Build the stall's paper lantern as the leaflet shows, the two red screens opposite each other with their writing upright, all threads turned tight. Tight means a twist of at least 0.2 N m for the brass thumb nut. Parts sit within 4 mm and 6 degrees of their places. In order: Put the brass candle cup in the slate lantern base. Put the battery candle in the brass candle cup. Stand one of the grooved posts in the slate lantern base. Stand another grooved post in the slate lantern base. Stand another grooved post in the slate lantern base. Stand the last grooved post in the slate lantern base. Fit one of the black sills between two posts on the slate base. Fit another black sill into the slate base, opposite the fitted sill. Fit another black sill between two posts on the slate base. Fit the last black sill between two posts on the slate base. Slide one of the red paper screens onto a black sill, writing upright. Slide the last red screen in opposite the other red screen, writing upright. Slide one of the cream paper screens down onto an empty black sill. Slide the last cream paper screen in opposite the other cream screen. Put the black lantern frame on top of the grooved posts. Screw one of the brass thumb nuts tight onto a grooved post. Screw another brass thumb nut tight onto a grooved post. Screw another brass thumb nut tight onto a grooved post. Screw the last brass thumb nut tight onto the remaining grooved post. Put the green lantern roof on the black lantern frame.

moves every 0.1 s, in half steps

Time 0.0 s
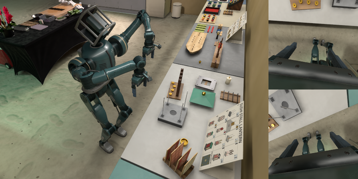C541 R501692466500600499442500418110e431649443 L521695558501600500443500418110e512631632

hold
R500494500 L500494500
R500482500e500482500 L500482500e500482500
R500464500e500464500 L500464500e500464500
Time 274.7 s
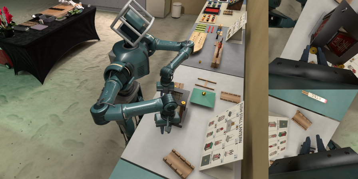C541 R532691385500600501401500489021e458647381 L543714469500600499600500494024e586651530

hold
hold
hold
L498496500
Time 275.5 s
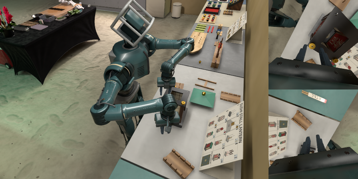C541 R532692385500600501401500489021e458647381 L544705469500600498600500496042e586647532

L537446533500460500500
L550474546500442500500
L558494551500434500500
L560500552502434500500
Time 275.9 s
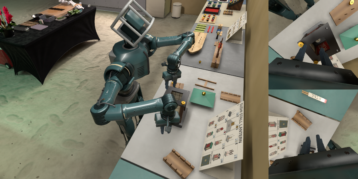C541 R532691385500600501401500489021e458647381 L555698479501600498592500539045e589642545

L557506553502434500500
L553508555500434498500e507498571
L549512556500432498500e503496570
L546516557500434500500
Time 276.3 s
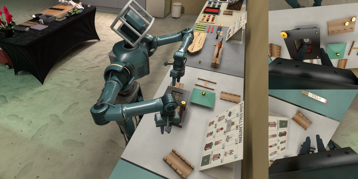C541 R532691385500600501401500489021e458647381 L566700491501600499562500578045e591642560

L542522561500434500500
L539524562502434500500
L535528561502434500500
L533532561500432500500
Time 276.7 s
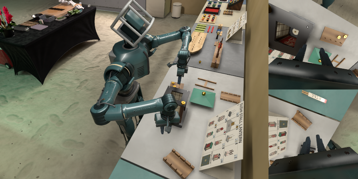C541 R532691385500600501401500489021e458647381 L574706504501600500518500598045e590645576

L529536562500434500500e485514568
L527540564500434500500
L523544565500432500500
L519548564500434500500
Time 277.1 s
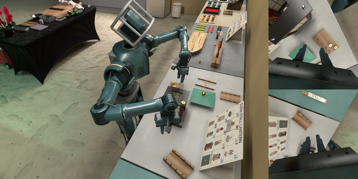C541 R532691385500600501401500489021e458647381 L580714518500600500469500595045e587649591

L515552564500434500500
L511556563500434500500
L509560563502434500500
L505566562502434500500e468522551
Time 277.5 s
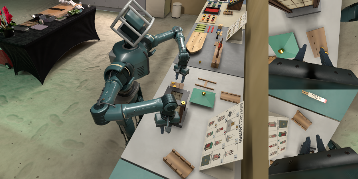C541 R532691385500600501401500489021e458647381 L582727532500600500428499569045e580656604

L503570562500432500500
L501572559500432500500
L497574560500432500500
L497576560500434498500
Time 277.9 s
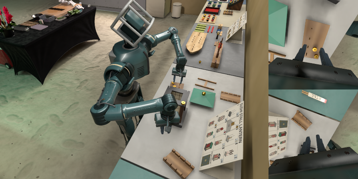C541 R532691385500600501401500489021e458647381 L582742545499600500404499526045e573661614

L495576558500436498500
L496574556500438500500
L496560544500448500500
L496544532500464500500
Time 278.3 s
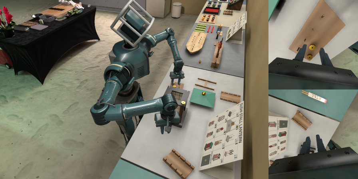C541 R532691385500600501401500489021e458647381 L581757556500600500401500486045e567665620

L497522516500480500500
L499506506
hold
hold
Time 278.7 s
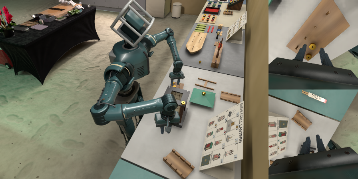C541 R532691385500600501401500489021e458647381 L580758557500600500402500480045e565666620

L502514500500502498500
L504526503
L502534502500502500500
L502534502e512506488
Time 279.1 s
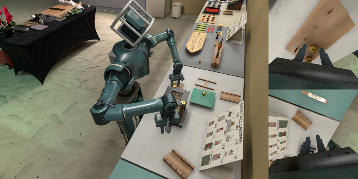C541 R532691385500600501401500489021e458647381 L581763558500600500402500481045e567667619

L500522500
hold
hold
L500500500500500500460
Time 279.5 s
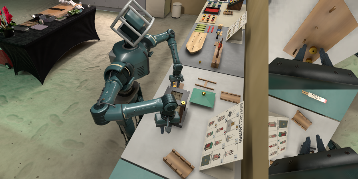C541 R532691385500600501401500489021e458647381 L581766558500600500402500481045e568668618

L500500500500500500460
L500500500500500500460
L500500500500500500467
hold
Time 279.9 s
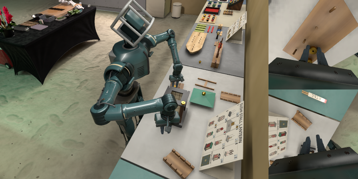C541 R532691385500600501401500489021e458647381 L581766558500600500402500481025e568668618

hold
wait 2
L500474500
L501446496500496500500
L510420481500480500500
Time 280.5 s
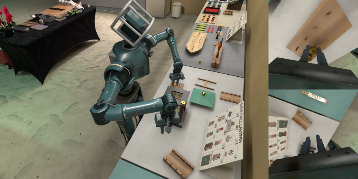C541 R532691385500600501401500489021e458647381 L581758557500600500402500479025e566666620

L517404462500462500500
L524394447500452500500
L527392442502446500500e534474472
L526392436502442502500e542472461
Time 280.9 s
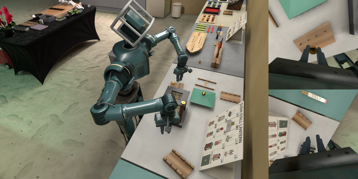C541 R532691385500600501401500489021e458647381 L587736546501600500417501445025e569662617

L523396431500438502500e546470451
L520402424500434500500e547466442
L519410418500434500500
L514422413500434500500
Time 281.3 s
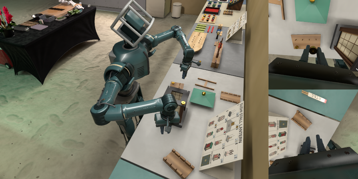C541 R532691385500600501401500489021e458647381 L591716529500600500451500413025e579655605

L508430410500432500500
L502446411500430500500
L499458408500430500500
L493472403500432500500
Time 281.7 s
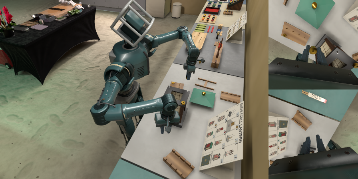C541 R532691385500600500401500489021e458647381 L591705509499600500500500400025e588649587

L487482404498432500500e521478408
L481490405498432500500e515480409
L480498411498436500500e508486410
L481502425498448500500
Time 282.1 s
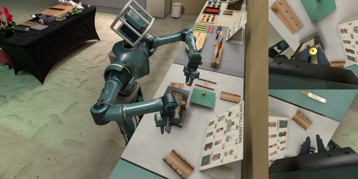C541 R532692385500600501401500489021e458647381 L587703490499600499546500411025e591645567

L486502445498462498500
L493500472498480500500
L498500491500492500500
hold
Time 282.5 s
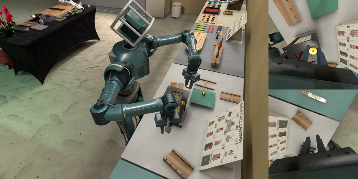C541 R532691385500600501401500489021e458647381 L586703484500600499558499418025e591644560

hold
L504516503
L507532505
L507536505
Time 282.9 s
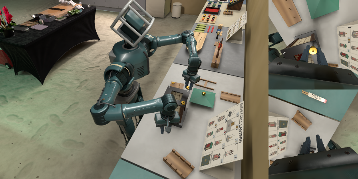C541 R532691385500600501401500489021e458647381 L587708485500600499557499418025e592646560

L504528503
L500522500
L500518500
L500514500
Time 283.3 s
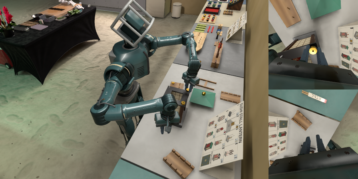C541 R532691385500600501401500489021e458647381 L587712485500600499557499418025e592649560

L500512500
L500508500
hold
hold
L502502500500548500500
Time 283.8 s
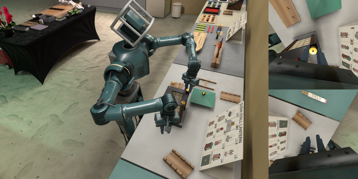C541 R532691385500600501401500489021e458647381 L587713485500600499557499418025e592650560

L502502500498596500500e500502500
L500502500498616500500
L500502500498618500500
L500502500498620500500e500504498
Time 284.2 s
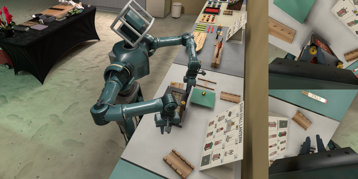C541 R532692385500600501401500489021e458647381 L587713485500600499485499401025e592651560

L500502500498620500500
L500502502498618500500
L500502502500618500500
L500502502500618498500e500502500
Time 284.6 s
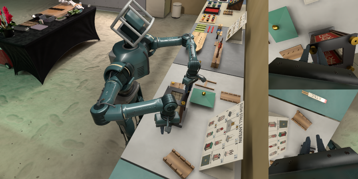C541 R532691385500600501401500489021e458647381 L587713484500600499415499447025e592652560

L500502502498618498500
L501502504500618500500
L501502504500620498500e500500500
L501502504500618498500
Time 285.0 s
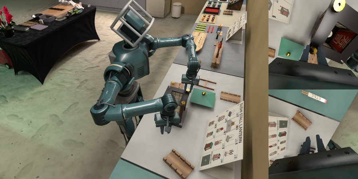C541 R532691385500600501401500489021e458647381 L586713484499600498405500531025e592653560

L501502504500618498500
L503502505500618498500e500502500
L503502505500618498500
L503502505498618498500
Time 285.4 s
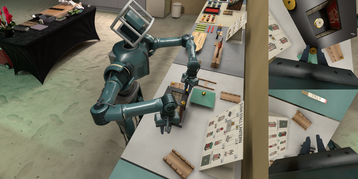C541 R532691385500600501401500489021e458647381 L586713485499600499461501592025e593653560

L505502505498618498500e500502502
L506502503498618498500
L506502503498618498500
L506502503498618498500e501504506
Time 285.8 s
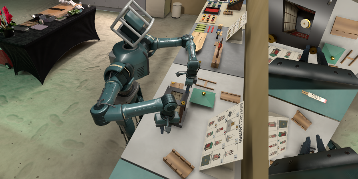C541 R532691385500600501401500489021e458648381 L586713485499600499535501594025e593654560

L506502501498618500500
L506502501498618500500e500500500
L506502501498610500500
L504502501498570500500
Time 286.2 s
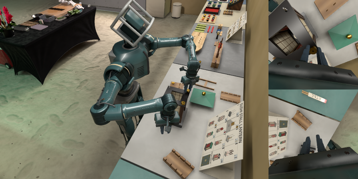C541 R532691385500600501401500489021e458647381 L586713485500600499594501535025e593655560

L504502501498528500500
hold
hold
L502502500500498500510
hold
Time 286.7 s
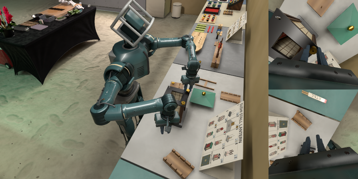C541 R532691385500600501401500489021e458647381 L586713485500600499599501514025e593655561

hold
hold
hold
hold
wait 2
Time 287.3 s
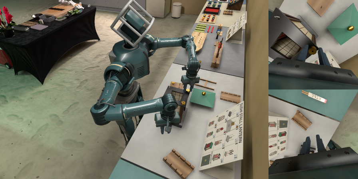C541 R532691385500600501401500489021e458647381 L587714485500600499599501514035e593655561

L500500498500492500500
L500498498500452500500
L500498498500406500500e500492500
L500498498500384500500
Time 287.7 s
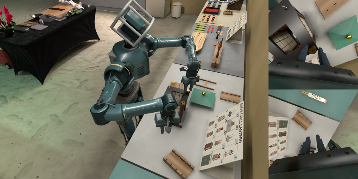C541 R532691385500600501401500489021e458647381 L587714485500600499588501547035e593655561

L500500498502380500500
L500502500502378502500e499496496
L500500500500378502500
L500498500500378500500
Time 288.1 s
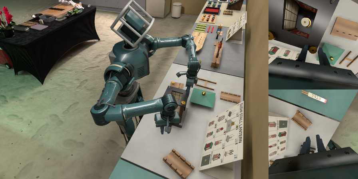C541 R532692385500600501401500489021e458648381 L587714485499600499520501598035e593654560

L500498500500378500500
L500500500502380500500e500490500
L500500500502380502500
L500500500500378500500
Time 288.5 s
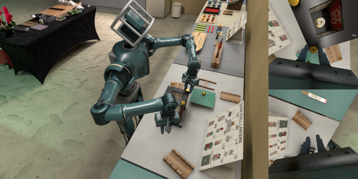C541 R532691385500600501401500489021e458647381 L587713485500600499437501577035e593652560

L500502502500378500500
L500500500500380500500e500494502
L500500500502380502500
L500500500502378502500
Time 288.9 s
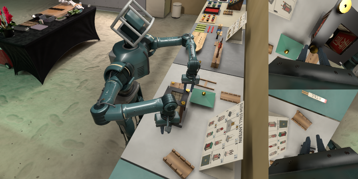C541 R532691385500600501401500489021e458647381 L587713485500600499400500500035e592652560

L500500500500378502500e500496502
L500500500500378500500
L500500500502380500500
L500500500502380500500e499490496
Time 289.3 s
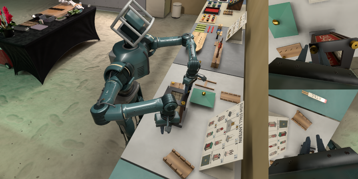C541 R532691385500600501401500489021e458647381 L587713485500600499437499422035e592652560

L500500500500378500500
L500500500500380500500
L500500500500380502500
L500500500500378502500e500494502
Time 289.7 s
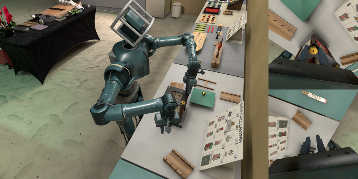C541 R532691385500600501401500489021e458647381 L587714485500600499509499400035e592650560

L500500500500378500500
L500500500500380500500
L498500500500388500465e498490498
L500500500500428500500
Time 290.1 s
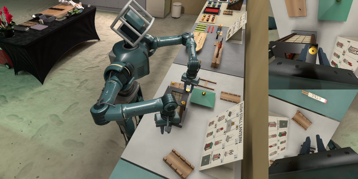C541 R532691385500600501401500489021e458647381 L587714485500600499588499452030e592649560

L500500500500472500500
hold
L502500500500508500500
L502500500500550500500
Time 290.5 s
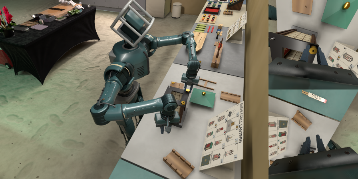C541 R532691385500600501401500489021e458647381 L587714485500600499593500463025e592648560

L502500500500594500500
L500500500500616500500e500504498
L500500500500620500500
L500500500498620500500
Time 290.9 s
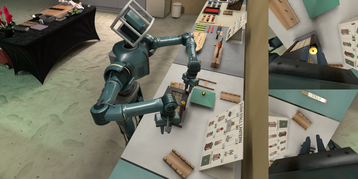C541 R532691385500600501401500489021e458647381 L587714485500600499539499408025e592650560

L500500500498620500500e500502500
L500500502498622500500
L500500502498622498500
L500500502498622498500
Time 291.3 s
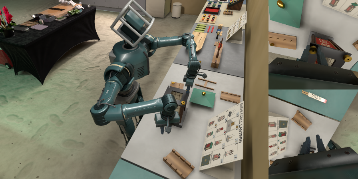C541 R532692385500600501401500489021e458647381 L587714485500600499454499411025e592651560

L500500502500622500500e500500500
L499500504500620500500
L501500504500622500500
L501500504500622500500e501506504
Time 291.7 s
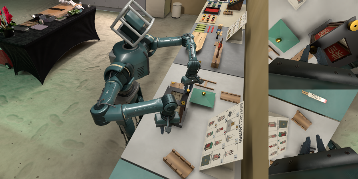C541 R532692385500600501401500489021e458647381 L586714484500600499402499480025e592652560

L501500504500620500500
L503500505500620498500
L503500505500622498500e500500502
L503500505498622498500
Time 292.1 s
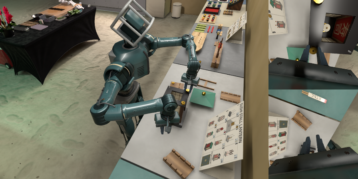C541 R532692385500600501401500489021e458647381 L586714485499600499422500563025e593653560

L504500503498622498500
L506500503498620498500e500500500
L506500503498620498500
L506500503498620498500
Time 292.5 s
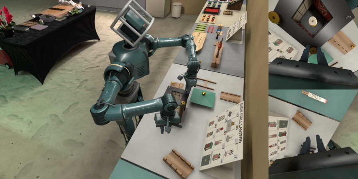C541 R532691385500600501401500489021e458647381 L586714485499600499500501600025e593654560

L506500501498622498500e500502502
L506500501498622498500
L506500501498620500500
L504500501498620500500e501502506
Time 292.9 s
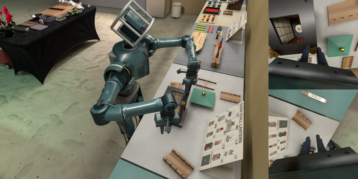C541 R532691385500600501401500489021e458648381 L586714485499600500577501563025e593655560

L504500499496614499500
L504500499498572500500
L504500499498526500500
hold
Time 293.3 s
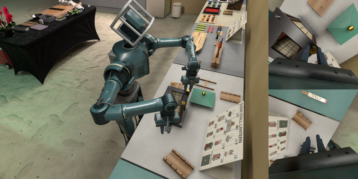C541 R532691385500600501401500489021e458647381 L586714485500600499599500514025e593655560

hold
L502500498498498500510
hold
hold
